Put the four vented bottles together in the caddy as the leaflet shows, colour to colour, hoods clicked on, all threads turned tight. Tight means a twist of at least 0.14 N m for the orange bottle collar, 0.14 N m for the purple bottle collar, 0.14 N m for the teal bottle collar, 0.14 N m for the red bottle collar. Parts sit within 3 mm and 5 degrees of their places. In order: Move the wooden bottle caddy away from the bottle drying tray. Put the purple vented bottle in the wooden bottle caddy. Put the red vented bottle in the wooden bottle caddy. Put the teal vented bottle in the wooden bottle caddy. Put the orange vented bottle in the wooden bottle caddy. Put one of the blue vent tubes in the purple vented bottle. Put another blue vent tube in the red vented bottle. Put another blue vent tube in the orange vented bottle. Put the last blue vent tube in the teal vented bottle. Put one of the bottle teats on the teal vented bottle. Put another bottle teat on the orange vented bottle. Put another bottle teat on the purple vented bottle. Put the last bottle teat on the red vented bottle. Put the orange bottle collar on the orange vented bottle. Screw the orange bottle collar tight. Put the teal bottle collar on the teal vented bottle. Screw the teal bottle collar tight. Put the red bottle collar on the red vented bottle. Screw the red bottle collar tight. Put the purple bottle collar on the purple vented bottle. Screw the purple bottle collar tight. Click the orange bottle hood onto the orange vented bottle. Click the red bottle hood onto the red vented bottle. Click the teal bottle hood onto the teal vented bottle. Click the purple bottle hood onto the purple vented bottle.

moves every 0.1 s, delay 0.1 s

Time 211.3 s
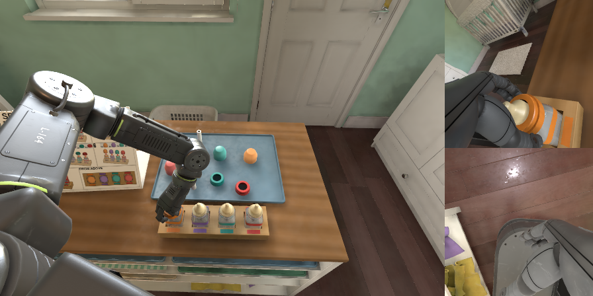C549 R568743233455556570521583448081t513490603i518589604m503590605r489590602l476588586e578626202 L464653321500600500569500573057t516495604i520425606m504426605r491464547l482465543e429561324 E522548

L500499498499464500500t498501500l500501503e489497496
L500498499499444500500t498499500m501500500r500502505l501503504
L500498499500432499500r500501503l500501503
L499498499500428499500t499499500r501502504
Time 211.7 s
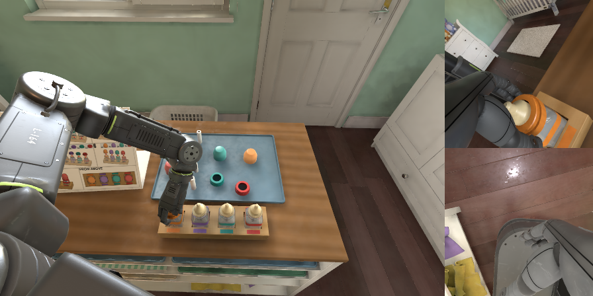C549 R568744233455556570521583448081t513490603i518589604m503590605r489590602l476588586e577626203 L464653321500600500524500597057t514496604i520427606m505426605r491466551l482467546e422561321 E522548

L499498500500426500500t499499500r500501503l500500501
L499499499499425500500r500501503l501500501
L499499500500425500500l501501502
L499499499500425499500r500500502l501501502
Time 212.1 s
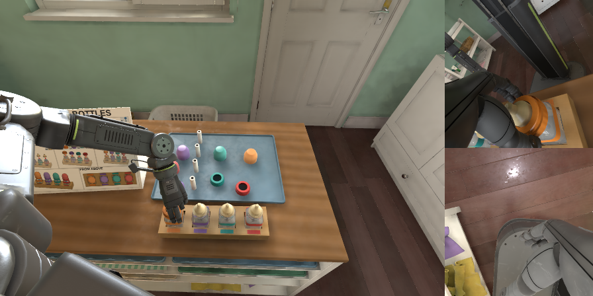C549 R568743233455556570521583448081t513490603i518589604m503590605r489590602l476588586e577626203 L464653321499600500442499581056t513495604i520427606m505426605r492467554l482467548e406563311 E522548

L499499499500426499500l500500501
L499498499500432499500l500500501
L500498499500443499500l500500501
L501498499501453499500e481499475
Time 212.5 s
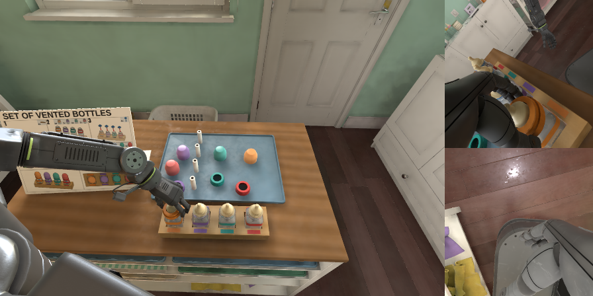C549 R568743233455556570521583448081t513490603i518589604m503590605r489590602l476588586e577626203 L464653322498600499401498516056t513495604i520427606m505426605r492467555l482467549e394562299 E522548

L502498498501459498500
L501498498501462498500
L501498498500463498500e491506482
L502498498500464499500
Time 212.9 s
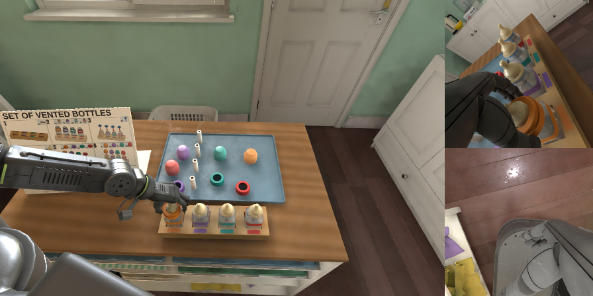C549 R568743233455556570521583448081t513490603i518589604m503590605r489590602l476588586e577626203 L464653321499600499405499470056t513495604i520427606m505426605r492467556l482468550e389562293 E522548

L501498499500464499500
L501498500501457500500
L501499501502445500500
L502498502502434500500e511526509
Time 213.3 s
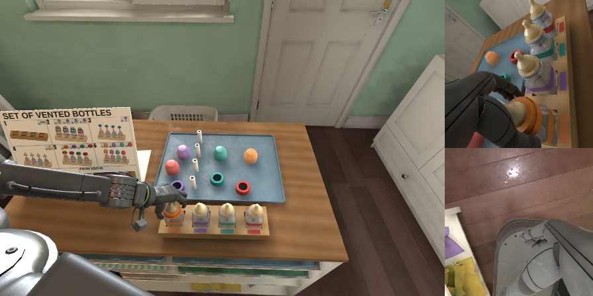C549 R568743233455556570521583448081t513490603i518589604m503590605r489590602l476588586e577626203 L464653321498600497430497429056t513495604i520427606m505426605r492467556l482468550e388565291 E522548

L502497502503428499500
L501497500503438499500
L500498499502461500500
L500499498501482501500
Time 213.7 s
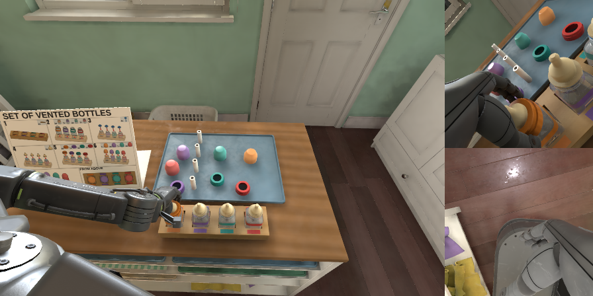C549 R568743233455556570521583448081t513490603i518589604m503590605r489590602l476588586e577626203 L464653321501600499492500400056t513495604i520427606m505426605r492467556l482468550e393575295 E522548

hold
hold
hold
L498500499
L496500499
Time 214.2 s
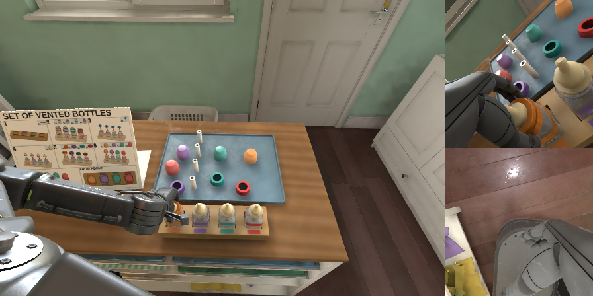C549 R568743233455556570521583448081t513490603i518589604m503590605r489590602l476588586e577626203 L464653321500600500497500400056t513495604i520427606m505426605r492467556l482468550e394577296 E522548

L496499499
L497499499
hold
hold
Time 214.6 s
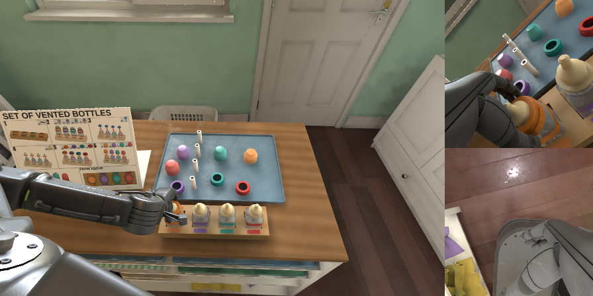C549 R568743233455556570521583448081t513490603i518589604m503590605r489590602l476588586e577626203 L463653321500600500497500400056t513495604i520427606m505426605r492467556l482468550e394576296 E522548

hold
Lt500494500i500504500m500506501
Lt500489500i500510500m500511501
Lt500488500i500511500m500512500
Lt500496500i500501500m500501499
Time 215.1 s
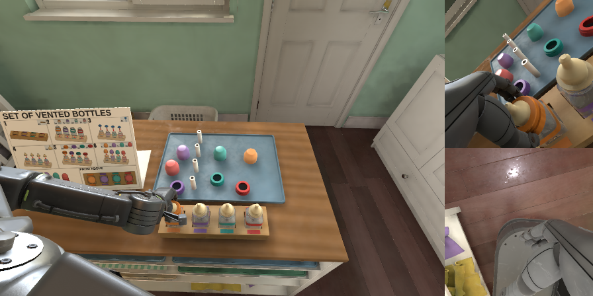C549 R568743233455556570521583448081t513490603i518589604m503590605r489590602l476588586e577626203 L463653321500600500497500400048t513492605i520431606m505432606r492467556l482468550e394576295 E522548

L500500499t501485498i499503499m500503498r500499498l500499499
L500501498t502476496i499508499m500508497r500500497l501500498
L500502499t502475496i499511499m500511498
L500502499t502475495i499515498m500514497r500500498l501500498
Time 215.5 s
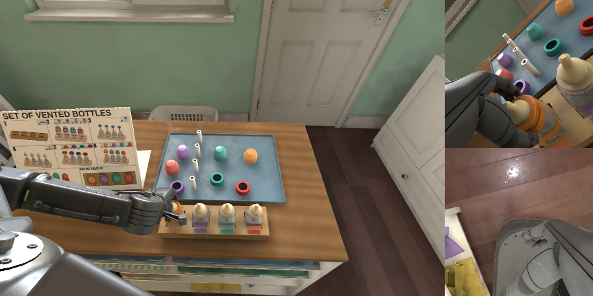C549 R568743234455556570521583448081t513490603i518589604m503590605r489590602l476588586e577626203 L463653321500600500497500400047t513489604i520429605m505430605r492467553l483467548e394576296 E522548

L500502499r500500498l500500498
Lr500500498
L500502499r500500498l500500498
hold
L500502499500512500500r500500498l500499498
L500502499500534500500
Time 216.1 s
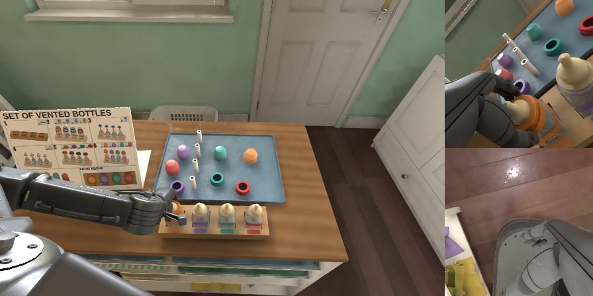C549 R568743234455556570521583448081t513490603i518589604m503590605r489590602l476588586e577626203 L463653321500600500494500400047t513490604i520430605m506431605r492467550l482467545e393576295 E522548

L500502499500554500500
L499501498499566500500i499513499r500499499l500499499
L498501497499571499500
L499501500497564496500
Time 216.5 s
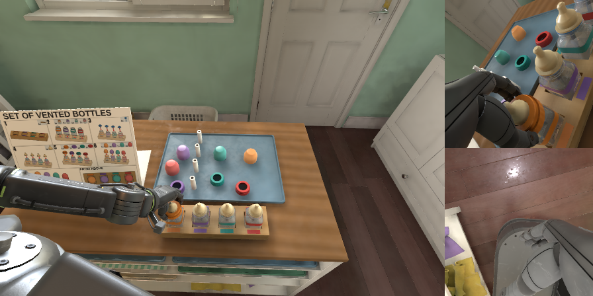C549 R568743234455556570521583448081t513490603i518589604m503590605r489590602l476588586e577626203 L463653321498600498433497426047t512489604i520429605m505430605r492466549l482466544e388566291 E522548

L495503507495553497500
L494504504490548499500t504477495i499516498m500515497r500499499l500499499
L500499496492562497500
L503499495503585495500
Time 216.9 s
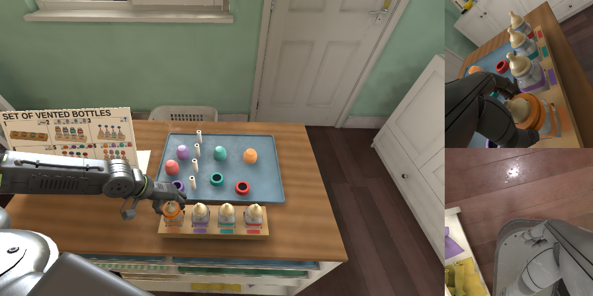C549 R568744234455555570521583448081t513490603i518589604m503590605r489590602l476588586e576626203 L461654322494599492402493481046t515488604i520428605m505430604r492465548l482465543e389565294 E522548

L504500497506592490500t500476495i499515499m500514498r499499499
L504502499504586491500
L503502499501578495500
L502501499500573498500
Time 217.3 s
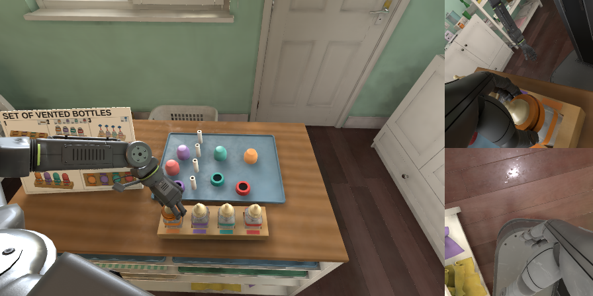C549 R568743233455556570521583448081t513490603i518589604m503590605r489590602l476588586e577626203 L463654321500600500431500572046t513489604i521430605m506431605r491464547l482464542e399571303 E522548

L501501499499572500500
L501501499499572500500t503475495i498512499m499512498
L501502499499572501500
L501501500500572501500
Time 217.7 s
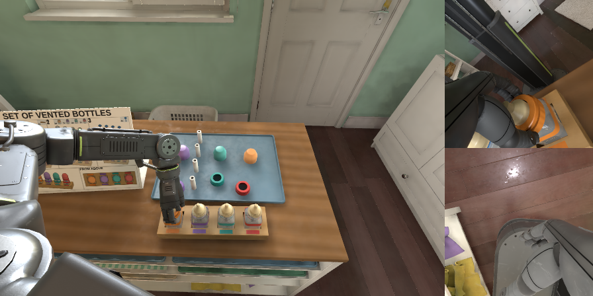C549 R568743233455556570521583448081t513490603i518589604m503590605r489590602l476588586e577626203 L463654321501600500507500600046t515490604i520430605m505431605r491464547l481464542e412573314 E522548

L499500500500559501500
L498500501500537501500t499474495
hold
hold
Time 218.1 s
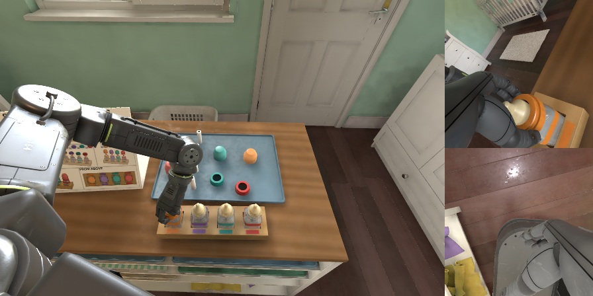C549 R568743233455556570521583448081t513490603i518589604m503590605r489590602l476588586e577626203 L463654321501600500555500583046t515489604i519429605m504431605r491464547l481464542e423565322 E522548

hold
hold
L499500499t501481497i500510499m501509498
L499500499500497501500t500493500i500503500m500503500e505494503
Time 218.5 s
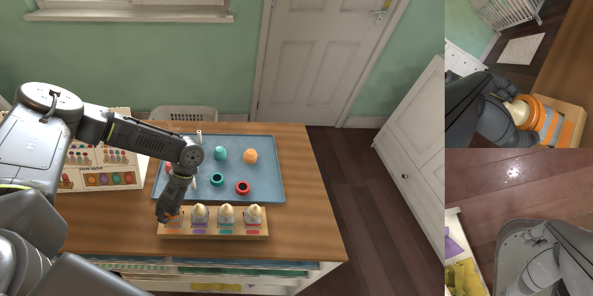C549 R568743233455556570521583448081t513490603i518589604m503590605r489590602l476588586e577626203 L463654321501600500556500583047t514489604i520429605m505431605r491464547l481464542e423565322 E522548

L499500499500477501500t500501500i500499500m500499500e499490501
L499499500500455501500t500501500i500498500
L499499500500438501500t501501500i500498500m500498500
L499498500500431500500t501502500i500498500m500498500
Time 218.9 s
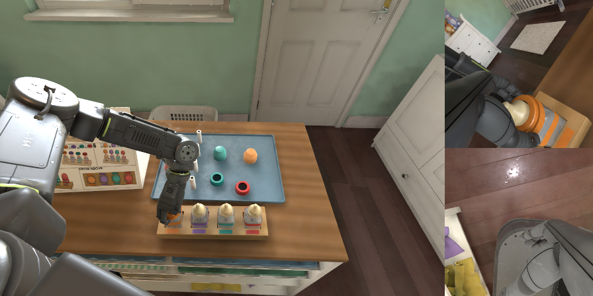C549 R568743233455556570521583448081t513490603i518589604m503590605r489590602l476588586e577626202 L463653321499600500520500598051t513492604i520427605m505429605r491464547l481464542e419563320 E522548

L499498500500428500500t501503500i500497500m500496500
L499499500500427500500i500499500m500497500e454499468
L499499500500427500500t500503500i500501500m500499500r500500501l500500501
L500499500500427499500t499502500r500502502
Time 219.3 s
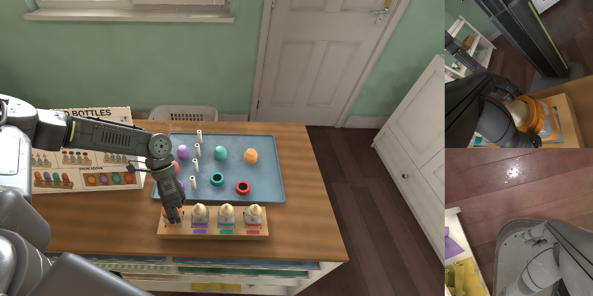C549 R568743233455556570521583448081t513490603i518589604m503590605r489590602l476588586e578626202 L463653321498600500441499580056t514495605i520426605m505426605r491464547l481464543e405563311 E522548

L500499499501427499500t499501500i500501500r500502505l500501503
L499499499501429499500t499499500r500501504l501502505
L499498499501439499500t499499500m501501500l501501503
L501497499501451498500r500500502l501502503
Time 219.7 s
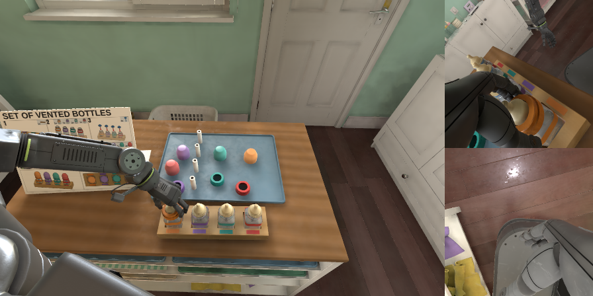C549 R568743233455556570521583448081t513490603i518589604m503590605r489590602l476588586e578626203 L462654321497600499401497513056t513495605i520427605m505426605r491466552l482466547e393562298 E522548

L502497499501460498500l500501502e486500479
L502498499501464498500r500500502l500501502
L502498498501464499500
L502498498501464499500r500500502l501500501
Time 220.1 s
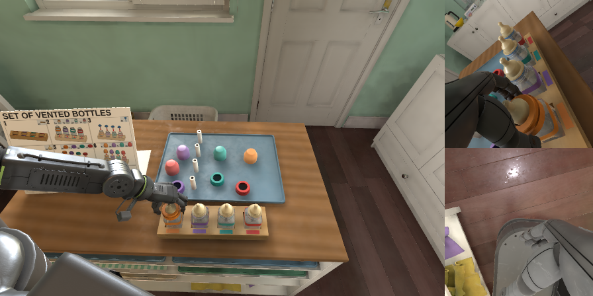C549 R568743233455556570521583448081t513490603i518589604m503590605r489590602l476588586e577626203 L462654321498600499405498468056t513495605i520427605m506427605r491466554l482467549e389562293 E522548

L501498499501463499500e496507490
L501498501501461499500
L501498501502451499500
L502498501502440499500
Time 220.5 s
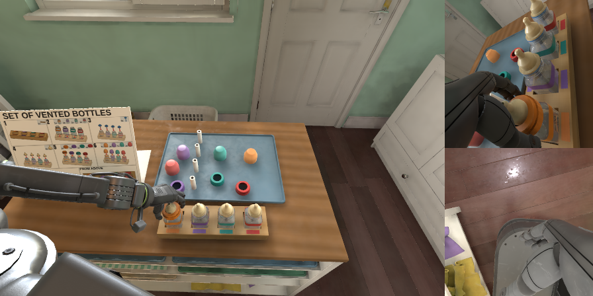C549 R568743234455556570521583448081t513490603i518589604m503590605r489590602l476588586e578626203 L462654321498600498429497430056t513495605i520427605m506427605r491466555l482467550e388565291 E522548

L502498501503432499500e517532515
L501498501503433500500
L500498499502451500500
L500499499501473501500
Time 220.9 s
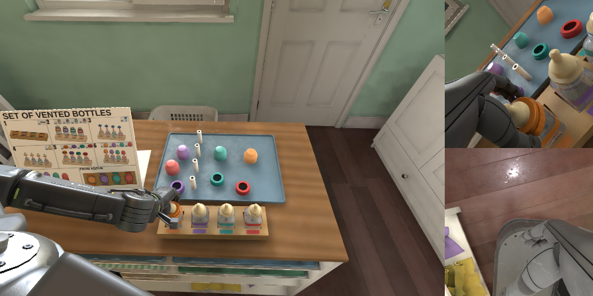C549 R568743233455556570521583448081t513490603i518589604m503590605r489590602l476588586e577626203 L463653321500600499494499400056t513495605i520427605m506427605r491466555l482467550e393575296 E522548

hold
hold
hold
hold
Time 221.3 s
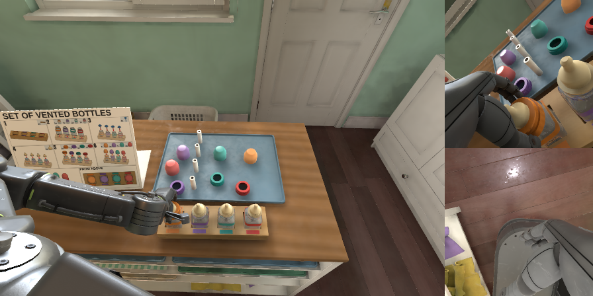C549 R568743233455556570521583448081t513490603i518589604m503590605r489590602l476588586e577626203 L463653321499600500503500400056t513495605i520427605m506427605r491466555l482467550e395577297 E522548

L499499498
L499499497
hold
hold
hold
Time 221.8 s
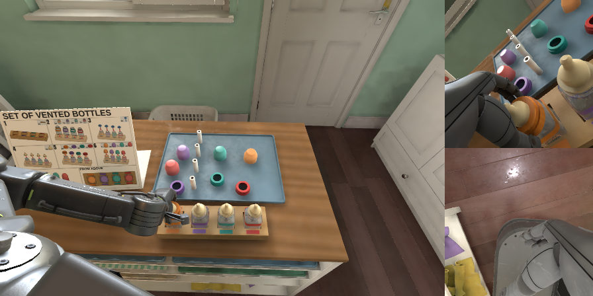C549 R568743233455556570521583448081t513490603i518589604m503590605r489590602l476588586e577626203 L463653321499600500503500400056t513495605i520427605m506427605r491466555l482467550e395577297 E522548

hold
Lt500495500i500506500m500506500
Lt500489500i500512500m500511500
Lt500488500i500511500m500511500
Lt500494500i500501500m500501499
L500501498t501484498i499504499m499504498r500500498l500500498
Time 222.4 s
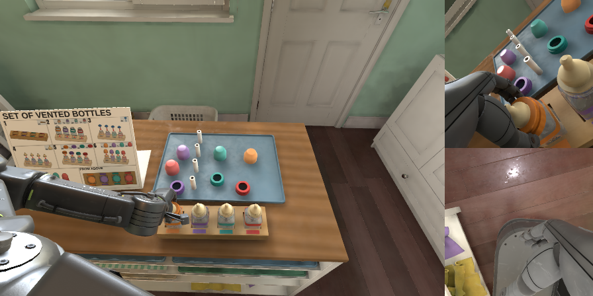C549 R568743233455556570521583448081t513490603i518589604m503590605r489590602l476588586e577626203 L463653321499600500503500400048t512493605i520432606m506432606r491466555l482467550e395577296 E522548

L500502498t502475496i499509499m499508497
L500503499t502476496i499511499m500511497r500500497
L499504499t502475495i499515498m500514497l501500498
L499504499i498515498r500500498
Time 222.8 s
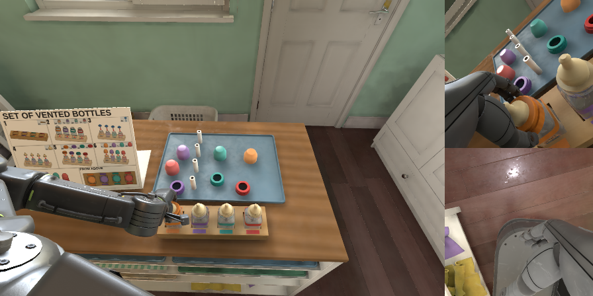C549 R568743234455556570521583448081t513490603i518589604m503590605r489590602l476588586e577626203 L463654321499600500503500400047t512490604i521430605m505431605r491466553l482467548e395577297 E522548

Lr500500498l501499498
Lr500500498l500500498
hold
L500503499500511500500r500499498l500500498
L500503499500532500500
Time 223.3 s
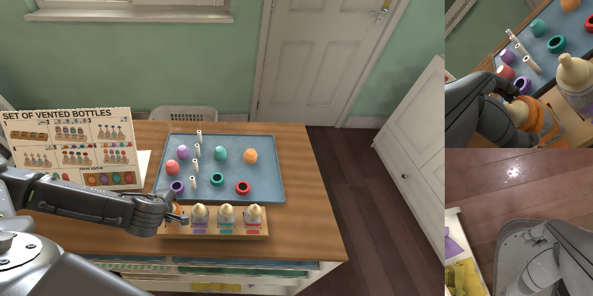C549 R568743234455556570521583448081t513490603i518589604m503590605r489590602l476588586e577626203 L463654321499600500502500400047t512490604i520431605m505431605r492466550l482467545e394577296 E522548

L499503499499551500500
L499502499499563500500r500499498l500499499
L498503498499567500500
L498503497498567499500
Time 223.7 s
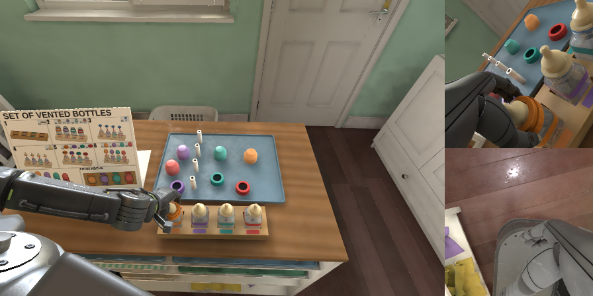C549 R568743234455556570521583448081t513490603i518589604m503590605r489590602l476588586e577626203 L463654321498600499448498414047t512490604i520431605m505431605r492465548l482466543e388567291 E522548

L497502502497558497500
L493505507494549499500
L497503501489549497500
L501501497498570497500
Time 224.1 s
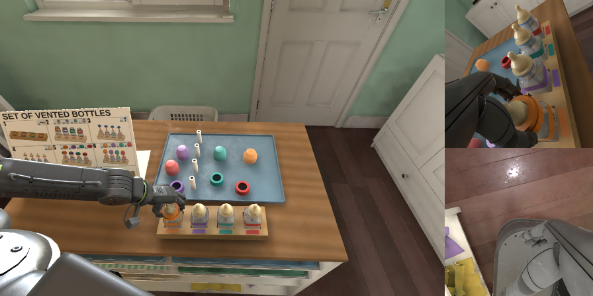C549 R568743234455555570521583448081t513490603i518589604m503590605r489590602l476588586e577626203 L461654322496600495407495465046t514489604i520429605m505431604r492465547l482466543e388564293 E522548

L503502497503583494500
L502503498504584492500
L501503499501569494500t503476495i499514499r500499499l500499500
L501503498500550497500
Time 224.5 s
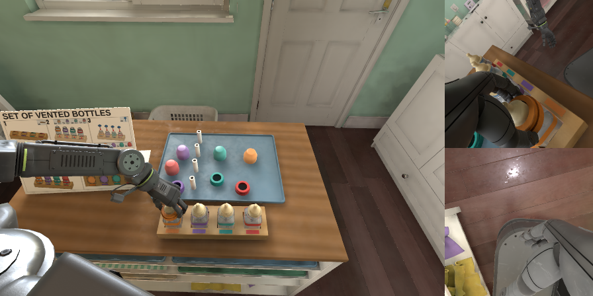C549 R568743233455556570521583448081t513490603i518589604m503590605r489590602l476588586e577626203 L462654321498600500413498549046t513489604i520430605m504431605r492465547l482466543e396569301 E522548

L501504499499534499500
L500503499499526500500
L500503499500524500500m500512498
L500503499500523500500
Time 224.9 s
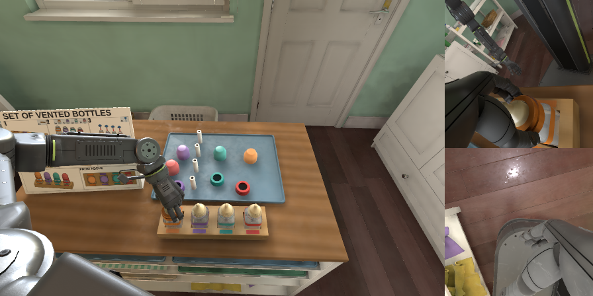C549 R568743234455556570521583448081t513490603i518589604m503590605r489590602l476588586e577626203 L462654321500600500440500580046t514490604i520431605m504432605r492464547l482465543e401572306 E522548

L500503499500523500500
L499503499500523501500
L500503499500523501500
L499503499499522500500
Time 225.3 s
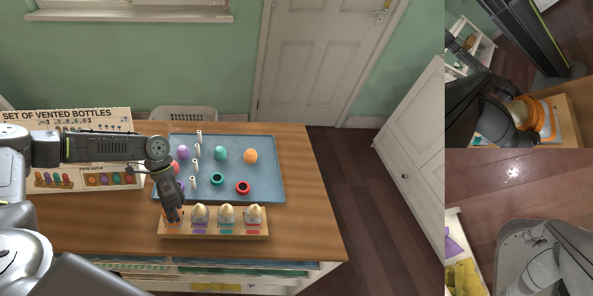C549 R568743234455556570521583448081t513490603i518589604m503590605r489590602l476588586e577626203 L463654321500600500463500593046t515490604i520431605m504432605r492464547l482465543e405573309 E522548

L499502499499522500500
L499503499499522500500
L500503499500523500500
L500503499500523500500
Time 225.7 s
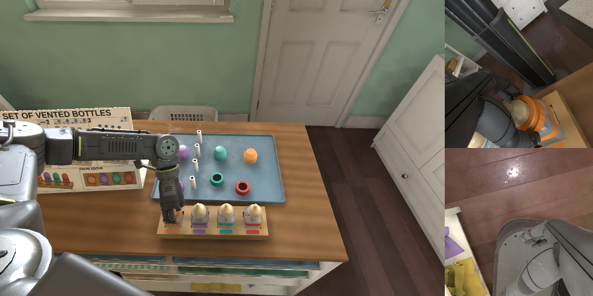C549 R568743234455556570521583448081t513490603i518589604m503590605r489590602l476588586e577626203 L462654321500600500488500599046t515490604i520431605m504432605r492464547l482465543e409575312 E522548

L500503499500523500500
L499503499500523500500t497475495
L498503499500521500500
L497502499499516501500t494475495m502510497
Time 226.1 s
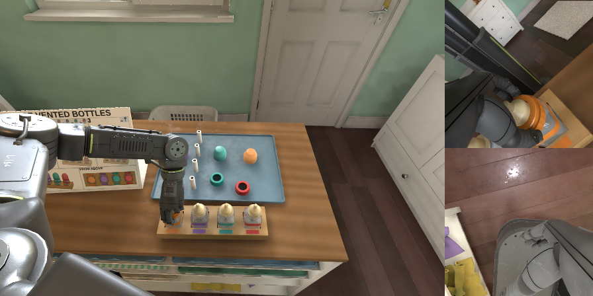C549 R568743234455556570521583448081t513490603i518589604m503590605r489590602l476588586e577626203 L463654321500600500513500599046t518490604i519431605m503433605r492464547l482465543e414572316 E522548

L498502499499512501500
L499500499500498500500
Lt492474495
hold
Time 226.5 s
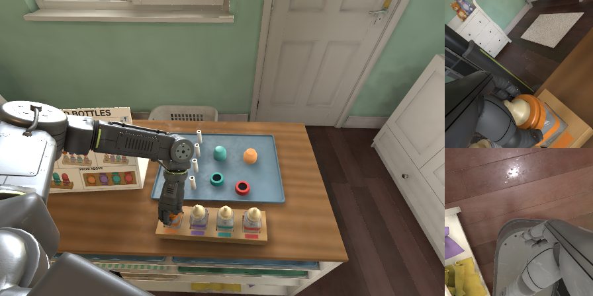C549 R568743234455556570521583448081t513490603i518589604m503590605r489590602l476588586e577626203 L463654321499600500520500598046t518490604i520430605m504432605r492464547l482465543e415570317 E522548

Lt493475495m501512497
hold
Lt496483497i500509499m501509498e498507497
L500500500t498495500i500503500m500502500
